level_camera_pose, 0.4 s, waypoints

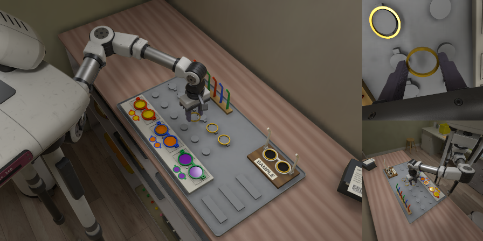R 42 1065 931, 0 100 0, -83 0 -56, 46. Base. Camera 1134, -1 76 65, 100 1 0
R511766483500600500417500444046 B500500500

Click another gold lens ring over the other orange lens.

R492766464500600500417500444045
